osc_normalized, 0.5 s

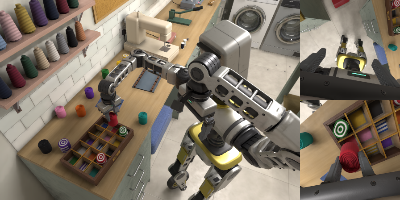R 407 -337 148, -1 -1 -100, 96 29 -1, 37. L 267 83 482, 0 0 -100, 0 -100 0, 110. Base. Camera 582 379 993, -34 -61 -71, -88 48 1

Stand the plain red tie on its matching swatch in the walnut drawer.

[0.010, 0.008, -0.039, 0.000, 0.000, 0.000, 0.32, 0.000, 0.000, 0.000, 0.000, 0.000, 0.000, -1.00, 0.000, 0.000, 0.000]
